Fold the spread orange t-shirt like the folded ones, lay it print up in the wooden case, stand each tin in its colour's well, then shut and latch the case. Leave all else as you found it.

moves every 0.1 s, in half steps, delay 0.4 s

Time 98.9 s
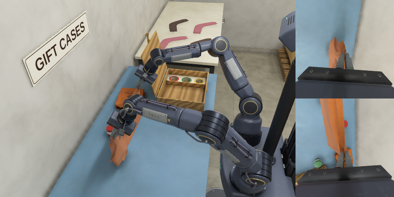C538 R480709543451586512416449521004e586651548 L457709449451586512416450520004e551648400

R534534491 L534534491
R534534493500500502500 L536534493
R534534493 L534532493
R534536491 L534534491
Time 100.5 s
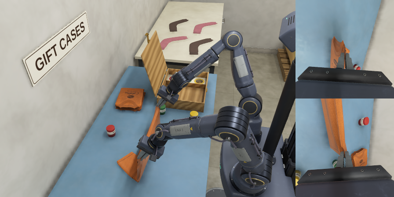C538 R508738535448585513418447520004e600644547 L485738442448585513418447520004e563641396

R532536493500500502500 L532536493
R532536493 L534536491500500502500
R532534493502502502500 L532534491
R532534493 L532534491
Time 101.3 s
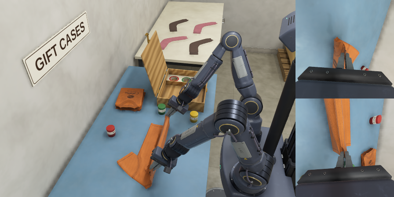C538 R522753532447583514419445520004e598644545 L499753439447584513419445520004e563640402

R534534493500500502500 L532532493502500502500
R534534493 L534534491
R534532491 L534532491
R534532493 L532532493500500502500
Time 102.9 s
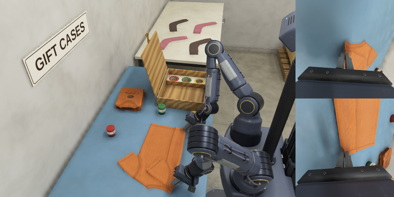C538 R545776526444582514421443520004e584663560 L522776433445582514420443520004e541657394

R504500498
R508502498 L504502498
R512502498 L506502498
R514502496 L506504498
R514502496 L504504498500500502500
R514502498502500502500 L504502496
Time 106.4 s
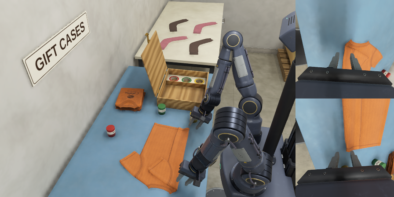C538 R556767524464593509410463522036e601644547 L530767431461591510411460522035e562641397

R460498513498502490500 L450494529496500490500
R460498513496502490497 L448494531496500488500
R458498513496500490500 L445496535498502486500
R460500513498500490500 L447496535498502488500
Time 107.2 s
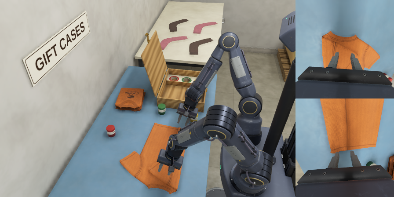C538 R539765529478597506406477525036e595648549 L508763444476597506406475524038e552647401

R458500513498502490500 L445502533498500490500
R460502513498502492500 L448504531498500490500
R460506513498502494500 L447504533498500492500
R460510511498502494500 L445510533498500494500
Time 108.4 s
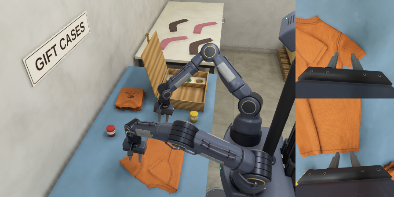C538 R511770538496600501404496529033e574667555 L472768466497600501403497525041e526678420

R490510502 L486510508
L496504502500500500500
hold
hold
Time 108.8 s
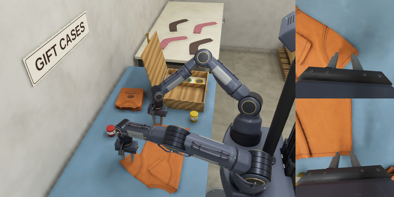C538 R505775540500600501405500530033e568674555 L463775472500600500403500525041e522692428

R502504500 L500504500
R504508500500502500500 L500508498
R504512500 L500510498
R504510500498500500500 L500510498
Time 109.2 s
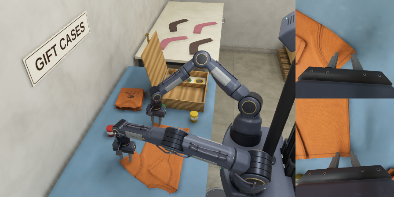C538 R504775540500600501405500530033e568674555 L462776472501600500403501525041e522693429

R504510500 L500510498500498502500
R504510500 L502510496
R504506498
hold
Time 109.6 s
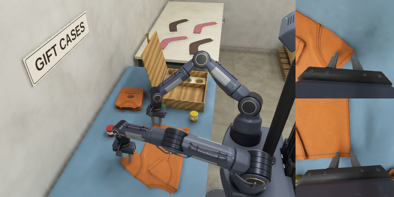C538 R504777540500600501405500531033e567675555 L461777472500600500403500525041e522694429

hold
hold
hold
R502502500 L502502500
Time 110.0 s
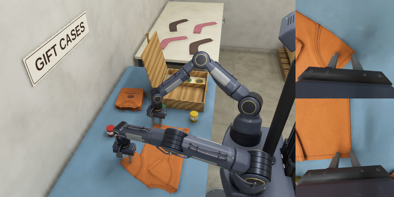C538 R504779540500600500405500530033e567676555 L461779472500600500403500524041e522694429

R502504500 L502504500
R502506500 L500506500500500500497
R502508500 L500508498500500500496
R502508500 L502508498500500500508
R502508500 L502508498500500500503
hold
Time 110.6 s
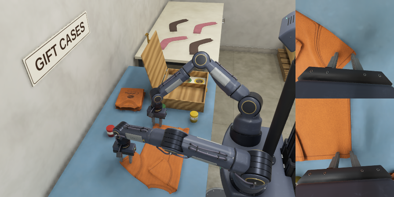C538 R504779540500600500405500530033e567676555 L461779472500600500403500524041e522694429

hold
hold
hold
hold
L504508498500500500495
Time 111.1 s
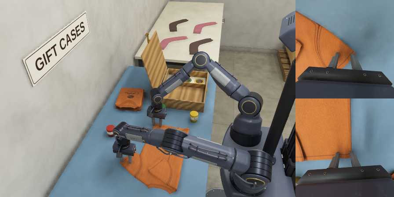C538 R504779540500600500405500530033e567676555 L461779472499600500403499524038e522695429

hold
L506508498500500500490
R502506500 L508508498500500498490
R502506498500500500494 L508508496500500498497
R504506498 L508506496
R506506498500500500490 L508508496500500500492
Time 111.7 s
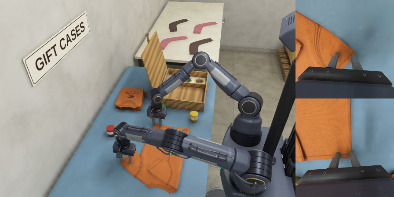C538 R504779540500600500405500530033e567676555 L461779472499600500403499524036e522694429

R508506498 L508508498
R508506498500500500496 L510508496500500500490
R508508498
R508508498500500500496 L508506496498500498495
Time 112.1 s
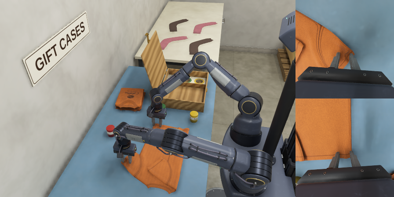C538 R505779540500600500405500530026e567676555 L462779472500600500403500524030e522693428

R508506498 L508508498
R508506498500502500496 L508508498500500500496
R508508498 L510508498
R508508498500500500494 L508508496500500500494
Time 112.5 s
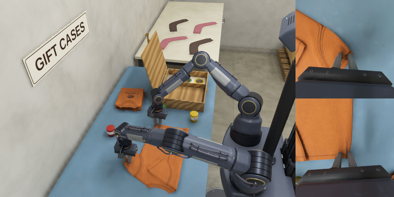C538 R506779540500600500405500530015e568675555 L463779472499600501403499524015e522692427

R510506498500500500495 L510508496500500498494
R510508498500500500495 L510508496
hold
hold
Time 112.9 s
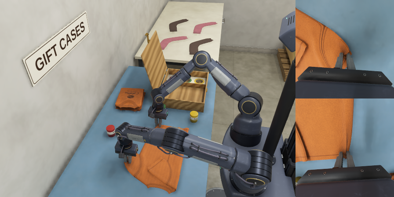C538 R506779540500600500405500531005e568675555 L464779471499600500403499524004e522691427

hold
L504506498
hold
hold
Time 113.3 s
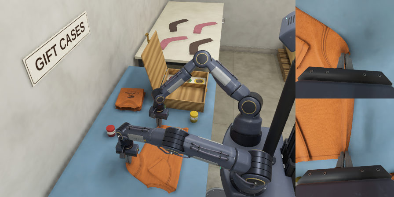C538 R507779539500600500405500531003e568674555 L465779471500600501403499524002e522690426

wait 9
R504506500 L504506498498500500500
R504504500500498502500 L504500498498502502500
R504502500502498504500 L504492498
R504498500502500506500 L506482498500500506500
R504494498502500508500 L508474498502500508500
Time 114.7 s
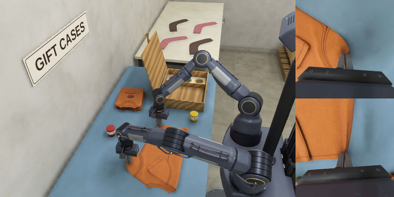C538 R507779539500600500405500531003e569674555 L465779471500600500403499524002e522690426

R506490498504500510500 L510466496504502510500
R504488498504500510500 L514466494504502510500
R506486498504500512500 L518466494502500510500
R508488498502500512500 L522466494502500512500
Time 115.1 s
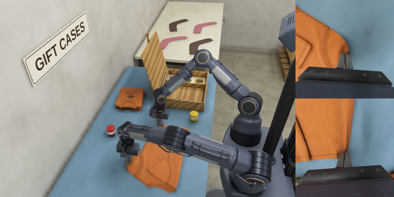C538 R508778540496600501405496530002e570672556 L466776471496600500403496525002e524685425

R508490496502500512500 L526468492502502512500
R510490496504500512500 L528470490504502510500
R510490496504500512500 L532474489504500510500
R510492496504500512500 L534476489502500510500
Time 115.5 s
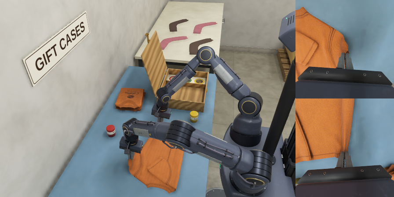C538 R509775539487599503405487530002e574667555 L470768470487599502404487525002e528674420

R512492496502500512500 L536478489502500510500
R514492496502500512500 L538482489502502510500
R514494496504500512500 L542484489504502510500
R514496494504500512500 L542486487502500510500
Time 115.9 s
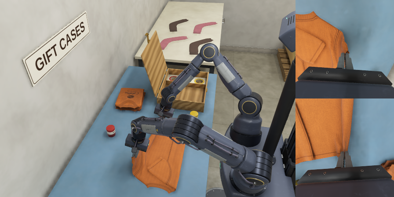C538 R511773538479598506407478529002e577662553 L476762468480598505406479526002e534664416

R514496494504500512500 L542490485502500512500
R514496496504500512500 L544494487502502512500
R514498496504500512500 L544498487502502510500
R514498496504500512500 L546500487502500510500
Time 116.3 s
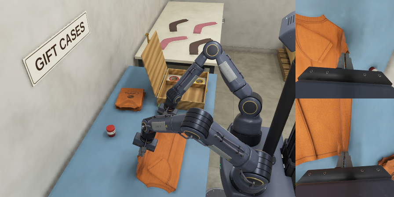C538 R513772538471595507409470529002e579658551 L484758465473596507407472526002e540657414

R514500496504500512500 L544504485502500510500
R514502496502500510500 L542508487502500512500
R516504496502500510500 L540510487504500512500
R516504496504500512500e504500508 L540512489504502510500
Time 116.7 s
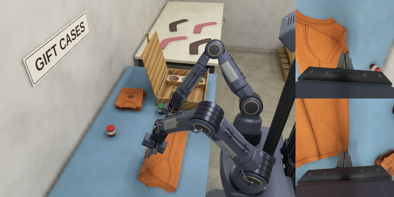C538 R516771537463592510412462528002e581653545 L493757463465593508410464526002e548649413

R514504496504500512500 L538516489502500510500e533486543
R510504494502500512500 L536520489502500512500e529492548
R510506498502500512500 L534524489502500512500e510500530
R508506496502500512500 L530526488502500510500e482510500
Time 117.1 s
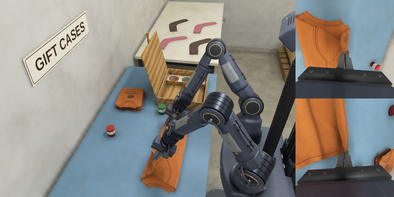C538 R520772536455588512416453527002e581651541 L503759459456589511414455526002e558643419

R508508496504500512500 L524526490502500510500e464518483
R506508496504500512500 L520526492502500512500e458524485
R506510498502500512500 L518528494504502512500e456528495
R506510498502500512500 L516530496504502512500e458532503
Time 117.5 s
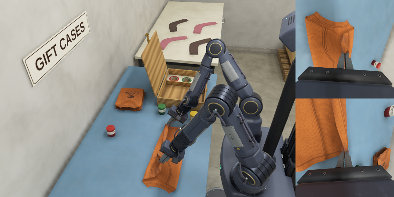C538 R522773535448585513419447526002e582654547 L509763457450586512418449525002e561642425

R504508498504500512500 L510530498502500510500
R504508498504500510500 L508526498502500508500
R502506500502500508500 L506520498502500508500
R502504500500500506500 L504514498502500506500
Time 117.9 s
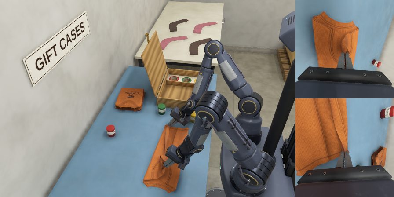C538 R523774535440579515425438525002e582660555 L514770456442580514423441525002e550648423

L502508500
hold
hold
hold
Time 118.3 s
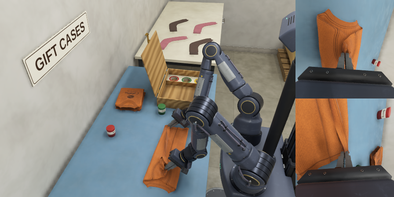C538 R523775535436575516429434524002e581663558 L515774456438577515427437524002e545653425

hold
L500502498
hold
L500502498
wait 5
R500500498502500500516 L504498498500500500516
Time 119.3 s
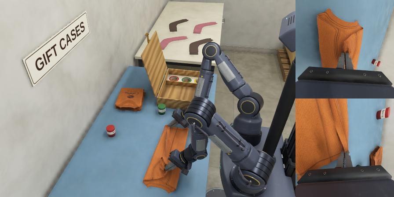C538 R523775535435575516429433524002e581664559 L515774456438577515427436524002e544655425

R500498498 L506498498502500500500
L504498500
R502500500500500500514 L502500500
R508498498 L506500498500500498500
R516496494500500496503 L514500496498500496500
R524492492498500492500 L522498494498500492500
R530490492496502490500 L526498492498500490504
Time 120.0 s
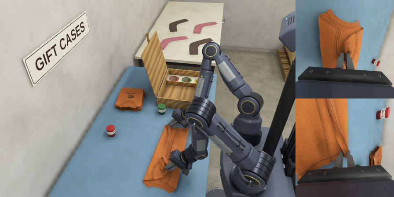C538 R523775535435575516429433523018e581664558 L515774455438577516427436523014e544654425

R530488490496500488500 L526496490496500488500
R528486490498500486505 L526494490496500488503
R526486492498500484500 L524490488498498486500
R524488494496500484503 L522490486498496486500
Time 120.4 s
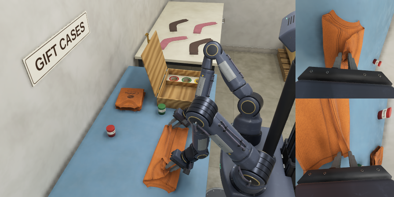C538 R527774534439577516427437524022e583660556 L518773455441580515424440524022e547652424

R524484492496498486500 L520488484498496486500
R528484490496498486503 L518488482498496486506
R530482490496500484500 L518484482498496486500
R530480490496500486503 L516482482498496486504e548470499
